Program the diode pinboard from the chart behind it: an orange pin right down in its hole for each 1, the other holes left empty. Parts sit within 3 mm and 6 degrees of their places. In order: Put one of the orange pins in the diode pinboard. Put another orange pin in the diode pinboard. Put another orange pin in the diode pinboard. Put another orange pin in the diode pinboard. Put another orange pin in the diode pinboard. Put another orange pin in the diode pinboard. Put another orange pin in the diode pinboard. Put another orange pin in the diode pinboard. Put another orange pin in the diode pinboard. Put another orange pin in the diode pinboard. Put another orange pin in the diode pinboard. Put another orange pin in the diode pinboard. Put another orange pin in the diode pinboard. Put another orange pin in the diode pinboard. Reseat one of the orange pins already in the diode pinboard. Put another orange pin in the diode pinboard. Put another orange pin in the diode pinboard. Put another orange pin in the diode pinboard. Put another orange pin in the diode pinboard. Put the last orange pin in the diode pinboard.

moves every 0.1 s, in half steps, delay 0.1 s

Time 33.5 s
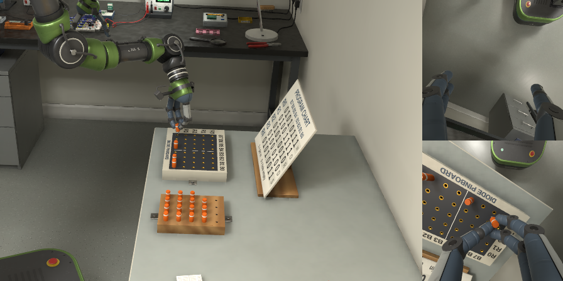C529 R487708649500600500441500581000t500494643i512513646m488500642e411634609 L388694815500600500409500459126t500575645i512426647m488426647e368618746

R490506499t500516492i500475487
R484514500
R484520500
R492522499
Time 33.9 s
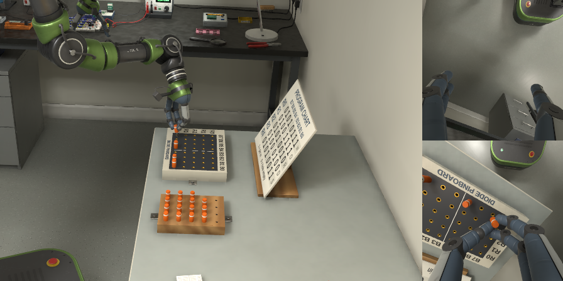C529 R485709649500600500441500581000t500494643i512513646m488500642e410634609 L388694815500600500409500459126t500575645i512426647m488426647e368618746

R500524496
R507526495
R509530493
R507534493
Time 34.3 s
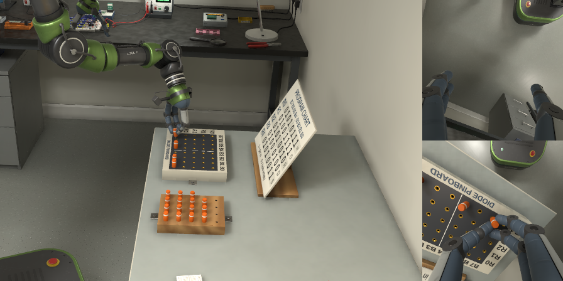C529 R485713649500600500441500580000t500494643i512513646m488500642e411634610 L387694815500600500409500459126t500575645i512426647m488426647e368618746

R505532492
Rt500512494i500481491m500494497
R499510494t500504498i500494498m500498499
R498504496t500499500i500501501m500501500
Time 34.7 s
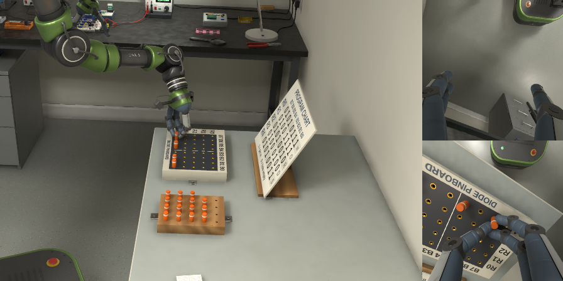C529 R486715649500600500441500581000t500493643i512512645m488500642e413633611 L387694815500600500409500459126t500575645i512426647m488426647e368618746

R498498496t500498500i500502501m500502500
R498490496t500497500i500503501m500504500
R498472496t500496500i500503500m500505500
R499454490t500493501i500505500m500511502
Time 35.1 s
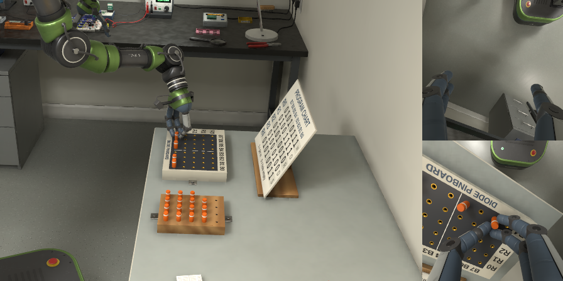C529 R487715649500600500441500581002t500490643i512516646m488502642e412634610 L388694815500600500409500459126t500575645i512426647m488426647e368618746

R506448460t500493502i500505501m500512504
R516452425i500502501m500511504
R526468394i500498501
R531482377t500498501i500497500m500504501
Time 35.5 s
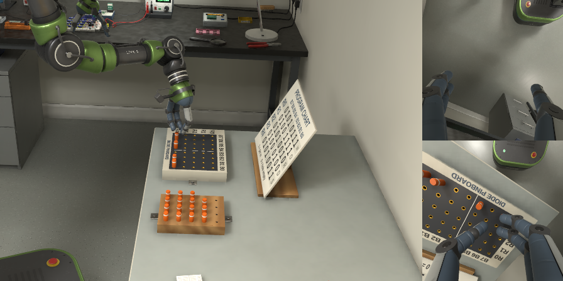C529 R488707641500600500441500581017t500483645i512520647m488514646e409635607 L387694815500600500409500459126t500575645i512426647m488426647e368618746

R532494371
R530498369
R530498369
R530500369
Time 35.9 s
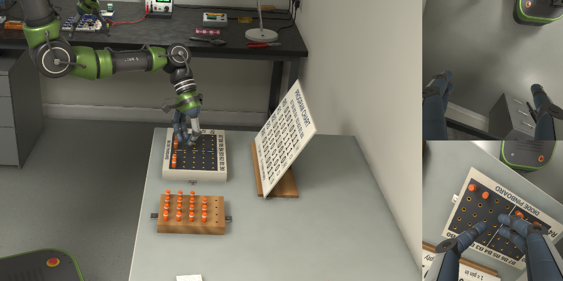C529 R494706620499600501441499581018t500482646i512518647m488517646e406637600 L388694815500600500409500459126t500575645i512426647m488426647e368618746

R532500369
R532500369
R532500369
R532500369
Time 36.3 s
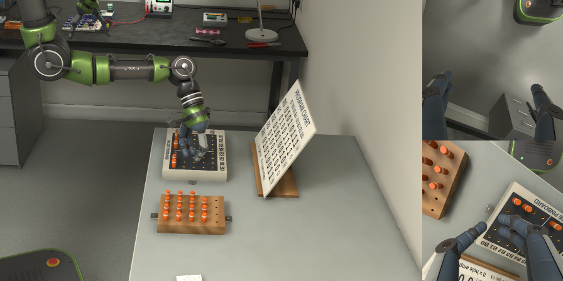C529 R499706598499600501441499581018t500482646i512518647m488517646e405637595 L388694815500600500409500459126t500575645i512426647m488426647e368618746

R530500369
R530500369
R530506374
R526514386
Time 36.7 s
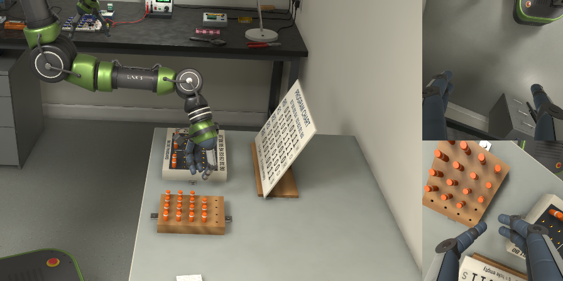C529 R505706575499600501441499581018t500482646i512518647m488517646e409636592 L388694815500600500409500459126t500575645i512426647m488426647e368618746

R519522416
R512528447
R505522474
hold
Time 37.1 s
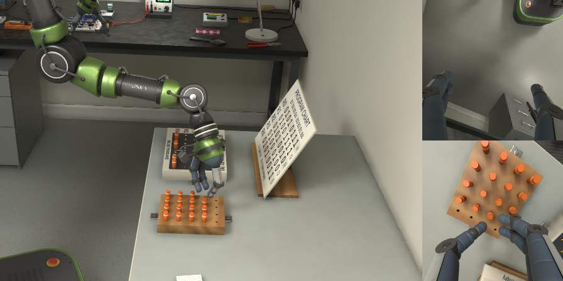C529 R508710562499600500441499581018t500482646i512518647m488517646e414635588 L388694815500600500409500459126t500575645i512426647m488426647e368618746

hold
hold
R496510500
R496522498t500505500i500496500m500497501
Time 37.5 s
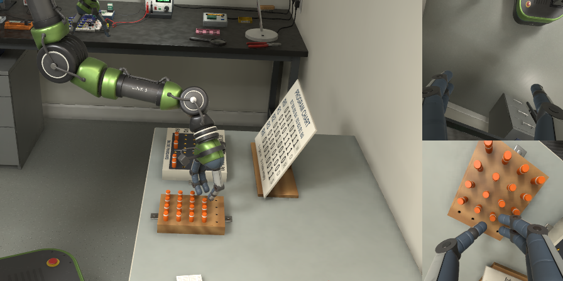C529 R509711561500600500441500581018t500482646i512518647m488517646e415635588 L388694815500600500409500459126t500575645i512426647m488426647e368618746

R498530498i500495500m500496501
R500526498t500505500i500495500m500496500
R498518498t500501500i500499500m500499500
R498510500t500505498i500496498m500496498
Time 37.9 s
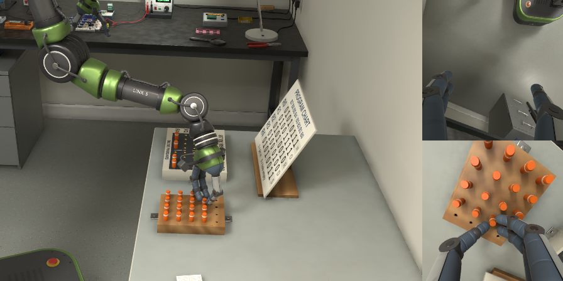C529 R509715561500600500441500581009t500487646i512513647m488514647e416634588 L388694815500600500409500459126t500575645i512426647m488426647e368618746

Rt500502500i500497500m500497500
Rt500504499i500497499m500497499
R498492498t500507497i500494498m500495498
R498480498t500510495i500492497m500493497
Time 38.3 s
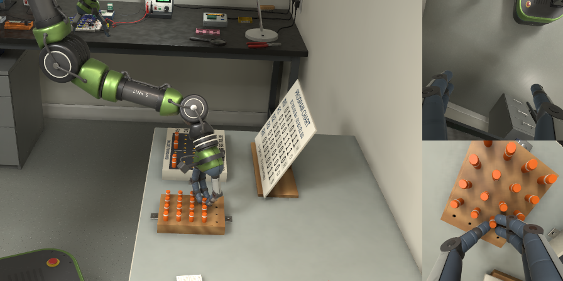C529 R509716561500600500441500581006t500488645i512512647m488511646e417634588 L388694815500600500409500459126t500575645i512426647m488426647e368618746

R498460498t500507496i500493497m500496498
R498444502t500508497i500490497m500496499
R492434521t500515493i500483493m500492497
R487434547t500520489i500478490m500487494
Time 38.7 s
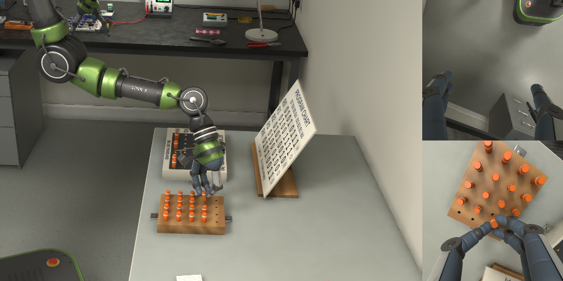C529 R508709561500600500441500581000t500492643i512513647m488505644e415635588 L388694815500600500409500459126t500575645i512426647m488426647e368618746

R479450582i500477489
R472472606t500518490i500476488
R469488621t500517491i500475488
R466496625
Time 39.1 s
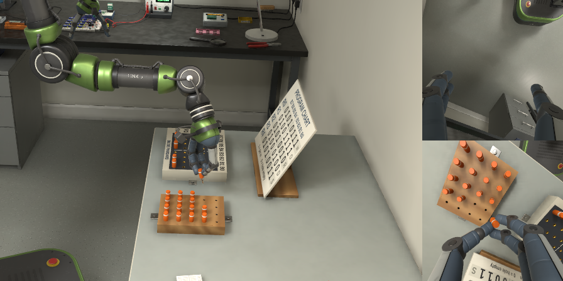C529 R505701575500600500441500581000t500494642i512513647m488500642e409636591 L388694815500600500409500459126t500575645i512426647m488426647e368618746

R468498625
R468500625
R468500625
R467504623
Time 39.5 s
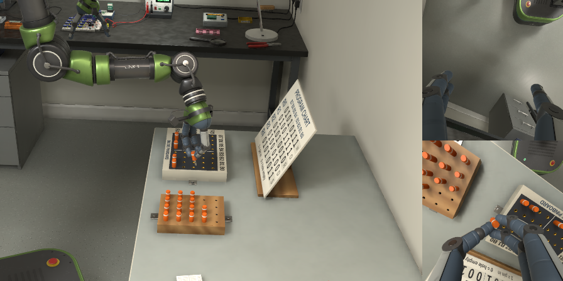C529 R500701597500600499441501581000t500494642i512513647m488500642e405637595 L388694815500600500409500459126t500575645i512426647m488426647e368618746

R469514617
R473524604t500516492i500474487
R480532572
R488534541
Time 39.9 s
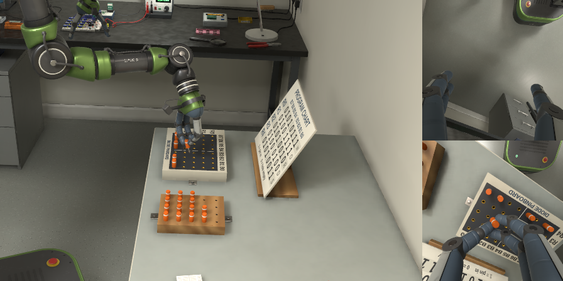C529 R495704617500600499441501581000t500494643i512513647m488500642e405637598 L388694815500600500409500459126t500575645i512426647m488426647e368618746

R494524515
hold
hold
hold
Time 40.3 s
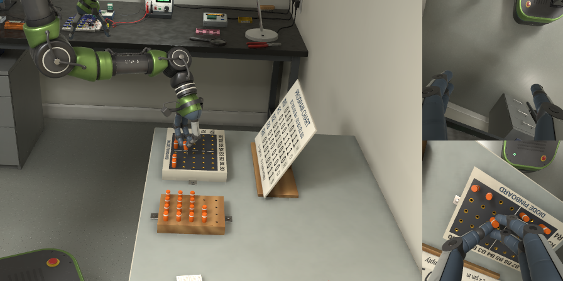C529 R494708621500600500441500581000t500494643i512513647m488500642e406636599 L388694815500600500409500459126t500575645i512426647m488426647e368618746

hold
R490508499
R484514500t500516492i500474486
R484520500
R492520499
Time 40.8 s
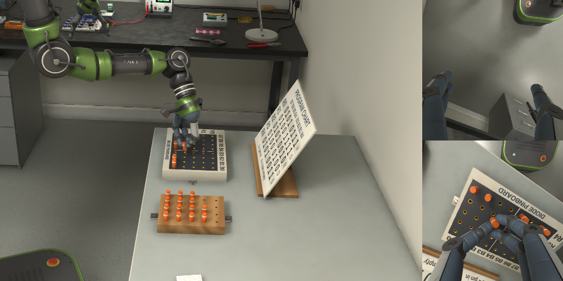C529 R493709621500600500441500581000t500494643i512513647m488500642e405637599 L388694815500600500409500459126t500575645i512426647m488426647e368618746

R500524496
R509528495
R511532493
R509536493
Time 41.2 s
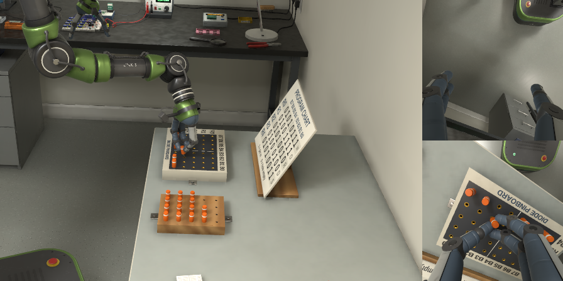C529 R492712621500600500441500581000t500493643i512512646m488500642e406636600 L387694815500600500409500459126t500575645i512426647m488426647e368618746

R505532492
Rt500512494i500480491m500495497
R500508496t500504498i500493498m500498499
R500502496t500499500i500500501m500501500
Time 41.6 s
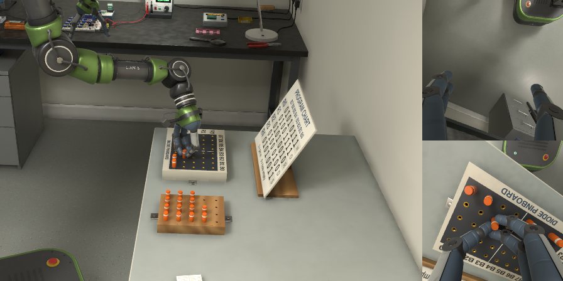C529 R494716621500600500441500581000t500493643i512512645m488500642e408636600 L387694815500600500409500459126t500575645i512426647m488426647e368618746

R500496498t500498500i500502500m500502500
R498488498t500497500i500503500m500504500
R498470498t500496500i500503500m500504500
R499454490t500493501i500504500m500510503
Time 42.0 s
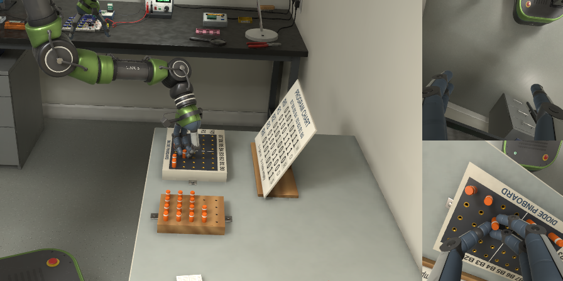C529 R494715620499600500441500581001t500491643i512515646m488502642e407636600 L388694815500600500409500459126t500575645i512426647m488426647e368618746

R507448458t500493502i500504500m500512504
R515452421i500502500m500511504
R522468390t500497501i500499500m500507502
R528484372m500504501
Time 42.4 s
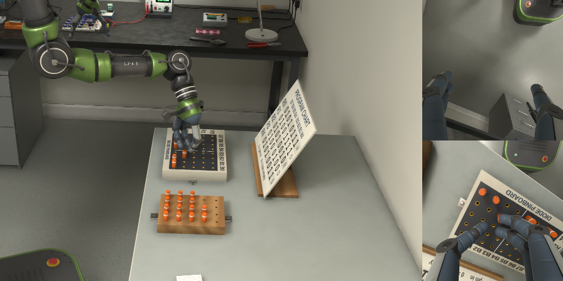C529 R495708615500600500441500581015t500484645i512519646m488513645e405637598 L387694815500600500409500459126t500575645i512426647m488426647e368618746

R529496364t500498500
R529498364
R527498364m500501500
R527498366
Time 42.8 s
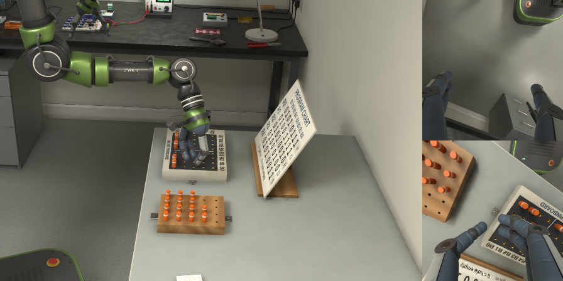C529 R500706593500600501441499580018t500482645i512517646m488516646e405637594 L388694815500600500409500459126t500575645i512426647m488426647e368618746

R527500366
R529500366
R526508372
R525514382
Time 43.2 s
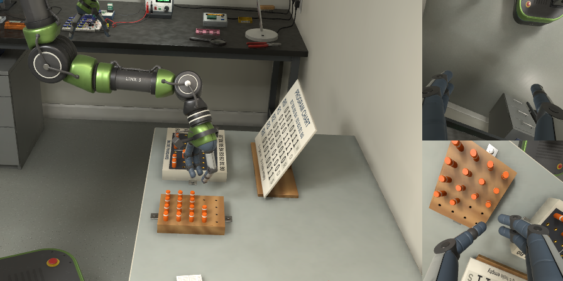C529 R505706571499600501441499580019t500481645i512517646m488517646e409636591 L388694815500600500409500459126t500575645i512426647m488426647e368618746

R518524411
R512526443
R503520474
R499510490
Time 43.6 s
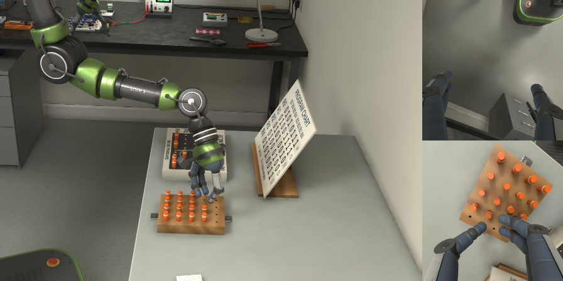C529 R508709554499600501441499581019t500481645i512517646m488517646e416634586 L388694815500600500409500459126t500575645i512426647m488426647e368618746

hold
hold
R498512500
R500524500t500503500i500497500m500497500
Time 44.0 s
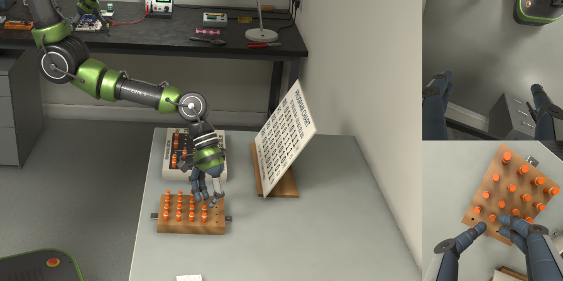C529 R508711553500600500441500581019t500481645i512517646m488517646e416634586 L388694815500600500409500459126t500575645i512426647m488426647e368618746

R500530500t500504500i500496500m500496500
R500526498
R500518498t500504500i500496500m500496500
R498510498t500504500i500496500m500497500
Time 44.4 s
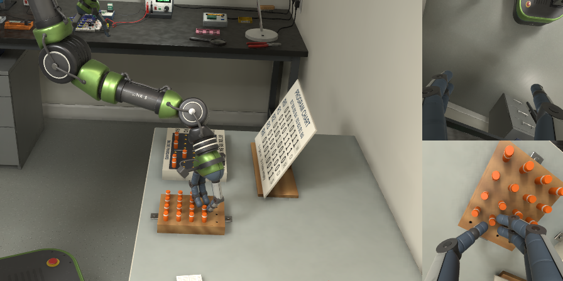C529 R509715553500600500441500581013t500484645i512514646m488514646e418634586 L388694815500600500409500459126t500575645i512426647m488426647e368618746

Rt500502500i500498500m500498500
Rt500509497i500493498m500493498
R498492500t500513494i500490496m500490496
R498480500t500511495
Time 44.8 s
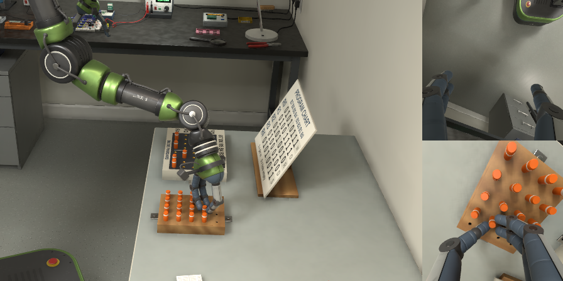C529 R509716553500600500441500581006t500488645i512512646m488511646e418634585 L388694815500600500409500459126t500575645i512426647m488426647e368618746

R498460500t500508497i500489496m500495498
R498444502t500508497i500487495m500497499
R496432522t500516492i500481491m500492496
R491432549t500519489i500478489m500490495
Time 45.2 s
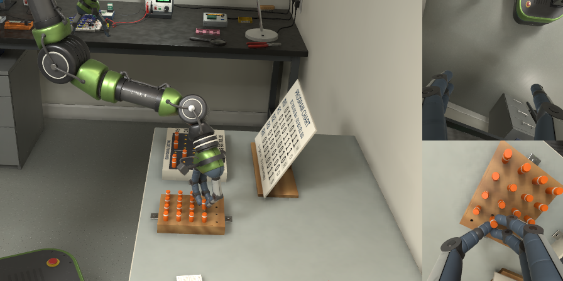C529 R509711553500600500441500581000t500491644i512512646m488503643e416634586 L388694815500600500409500459126t500575645i512426647m488426647e368618746

R485450583i500477489m500490495
R482472609
R478490624t500517491
R478496630i500476488
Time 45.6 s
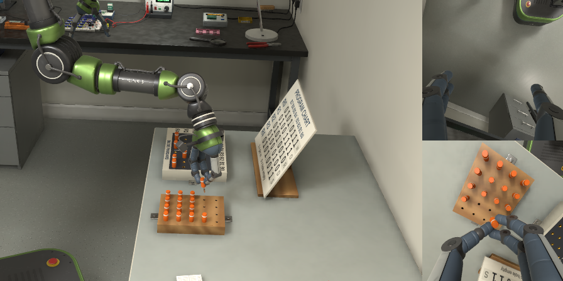C529 R507702565500600500441500581000t500493642i512512647m488499641e411636589 L388694815500600500409500459126t500575645i512426647m488426647e368618746

R478498630
R478500628
R478500628
R478500628
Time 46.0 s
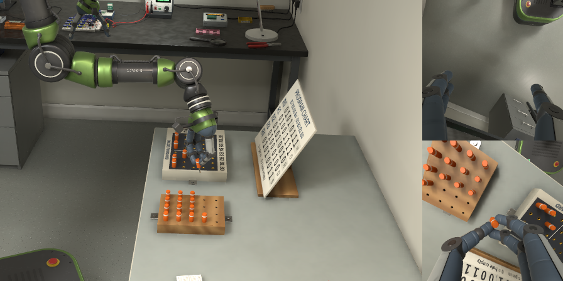C529 R503701588500600499441501581000t500493642i512512647m488499641e407637594 L388694815500600500409500459126t500575645i512426647m488426647e368618746

R478500628
R480500629t500516492i500475488
R478500630
R480498631
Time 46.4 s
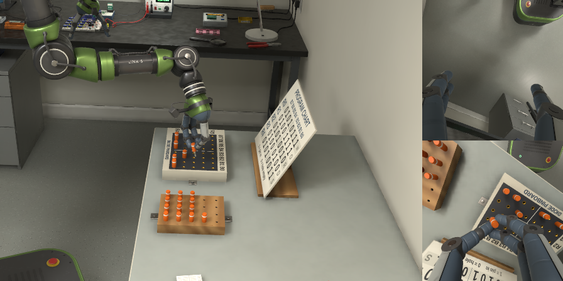C529 R500701610500600499441501581000t500493642i512512647m488499641e407636598 L388694815500600500409500459126t500575645i512426647m488426647e368618746

R478498628
R478500626
R479512620
R482522609
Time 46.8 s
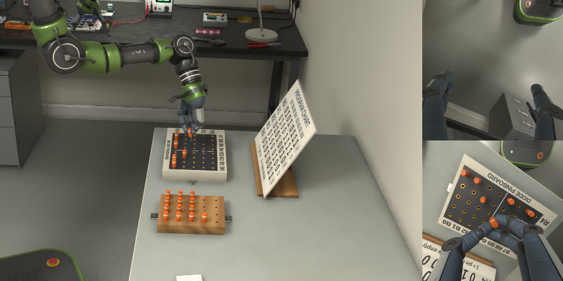C529 R496701633500600499441501581000t500493643i512512647m488499641e411635604 L388694815500600500409500459126t500575645i512426647m488426647e368618746

R488532577i500475487
R493534544
R496526516
hold
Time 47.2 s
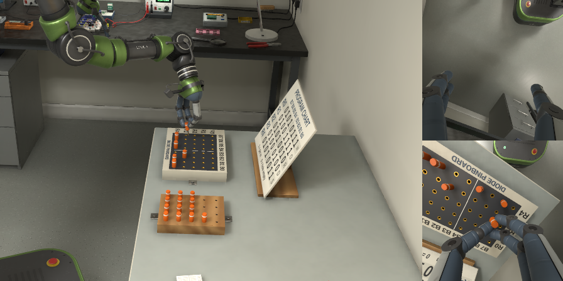C529 R494706648500600499441501581000t500493643i512512647m488499641e416632612 L388694815500600500409500459126t500575645i512426647m488426647e368618746

hold
hold
hold
R490504501t500516492i500474486
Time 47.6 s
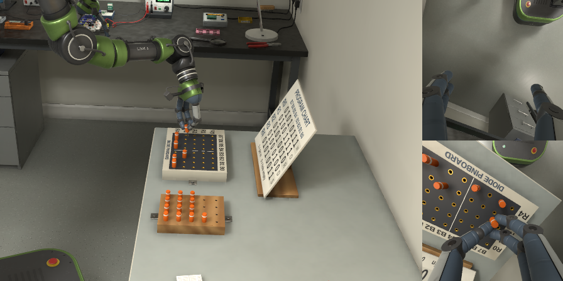C529 R494708649500600500441500581000t500493643i512512647m488499641e416632612 L388694815500600500409500459126t500575645i512426647m488426647e368618746

R484510502
R484518502
R490520499
R498524496
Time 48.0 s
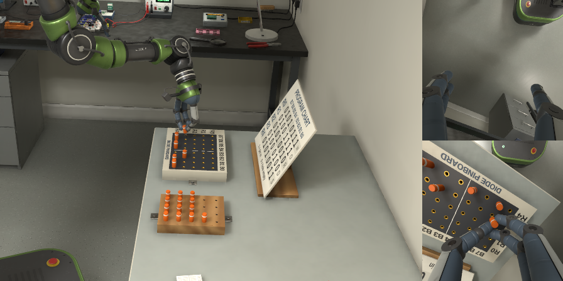C529 R492709650500600500441500581000t500493643i512512647m488499641e415632612 L388694815500600500409500459126t500575645i512426647m488426647e368618746

R507528493
R509530491
R507534491t500515493
R505530492
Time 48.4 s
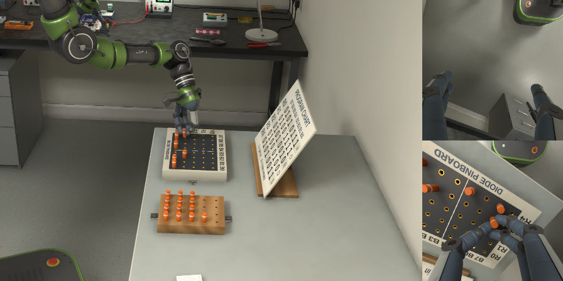C529 R493713649500600500441500581000t500493643i512512646m488499641e417632613 L387694815500600500409500459126t500575645i512426647m488426647e368618746

Rt500512495i500480491m500495498
R498508496t500504498i500493498m500498499
R498502496t500499500i500501501m500501500
R498498496t500498500i500502501m500502500
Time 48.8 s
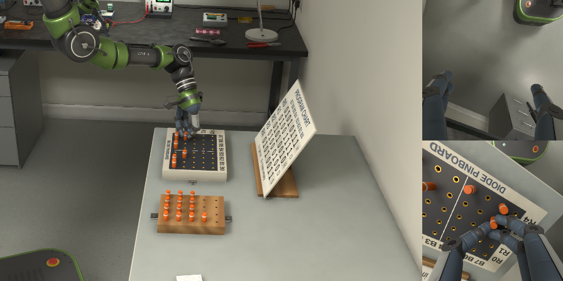C529 R493715649500600500441500581000t500492643i512512645m488499642e418631614 L387694815500600500409500459126t500575645i512426647m488426647e368618746

R498490496t500498500i500503501m500504500
R496470496t500496500i500504500m500505500
R497454490t500494501i500504500m500511503
R503446458t500494502i500504500m500512504
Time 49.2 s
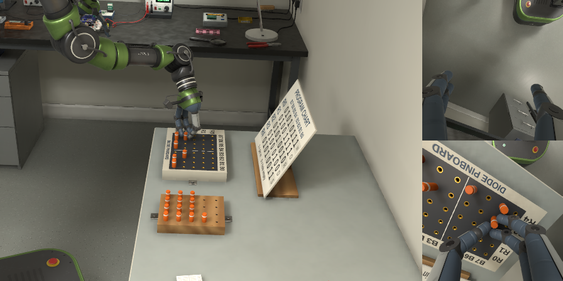C529 R493714649500600500441500581002t500489643i512516647m488502642e417632613 L388694815500600500409500459126t500575645i512426647m488426647e368618746

R511452421t500495502i500501500m500511504
R514468385m500508502
R518484369m500505501
R519494363t500499500m500503501
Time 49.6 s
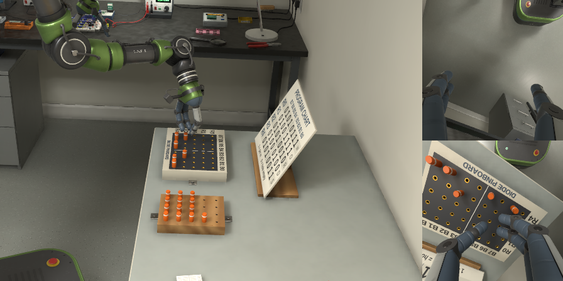C529 R495706638500600500441500581016t500483645i512518647m488514646e412634607 L387694815500600500409500459126t500575645i512426647m488426647e368618746

R521498363t500499500
R519500363
R519500363
R519500363
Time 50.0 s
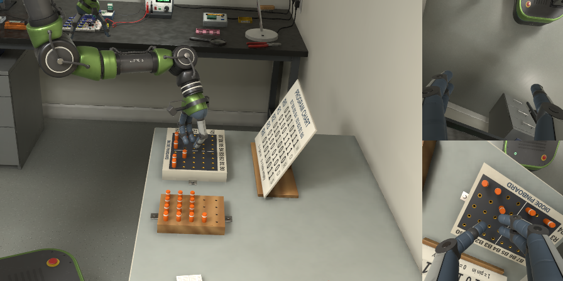C529 R498705615499600501441499581018t500482646i512518647m488517647e408636599 L388694815500600500409500459126t500575645i512426647m488426647e368618746

R519500363
R517500363
R519498361
R519498361
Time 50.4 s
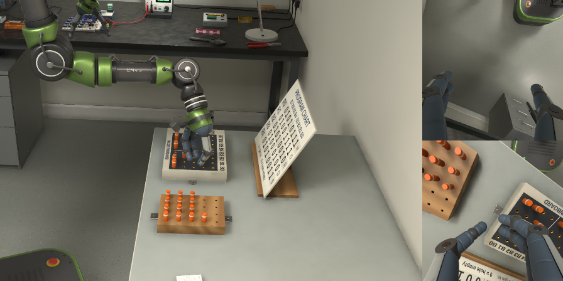C529 R502705592499600501441499581019t500482646i512518647m488517647e407637594 L388694815500600500409500459126t500575645i512426647m488426647e368618746

R519498363
R519500363
R519502365
R518508369
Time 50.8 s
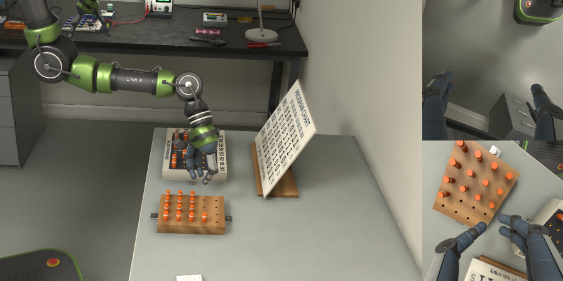C529 R505705569499600501441499581019t500482646i512518647m488517647e410636590 L388694815500600500409500459126t500575645i512426647m488426647e368618746

R515516381
R512524411
R506528442
R501522474
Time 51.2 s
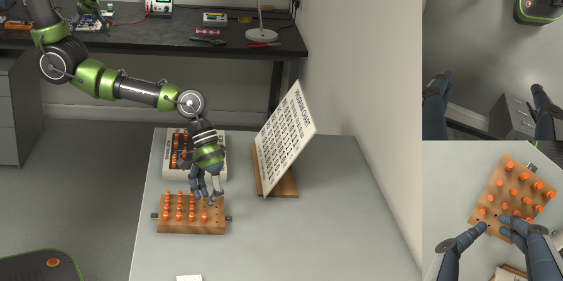C529 R508708548500600501441499581019t500482646i512518647m488517647e416634585 L388694815500600500409500459126t500575645i512426647m488426647e368618746

hold
R498502498
hold
hold
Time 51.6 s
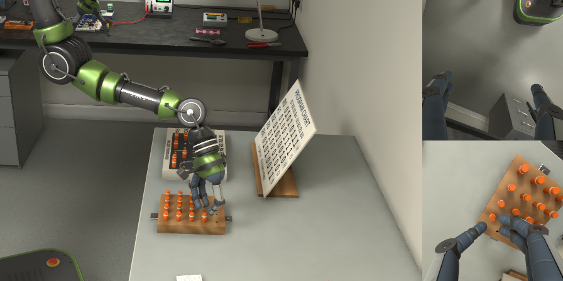C529 R509711545500600500441500581019t500482646i512518647m488517647e418633583 L388694815500600500409500459126t500575645i512426647m488426647e368618746

R498510498
R498520498t500504500i500496500m500496500
R498526498t500505500i500495500m500495500
R500524498t500505500i500495500m500495500
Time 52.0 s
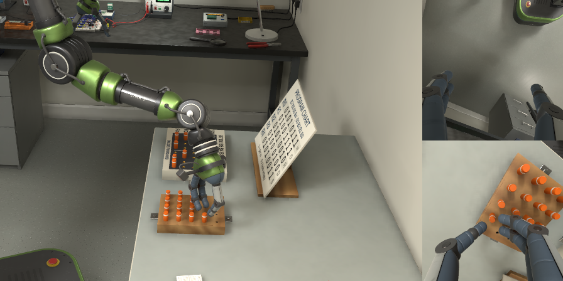C529 R509712545500600500441500581018t500482646i512517647m488517647e418633583 L388694815500600500409500459126t500575645i512426647m488426647e368618746

R500516500t500504500i500495500m500496500
R500510500t500505498i500496499m500496499
Rt500502500i500498500m500498500
R498500498t500503499i500498499m500498499
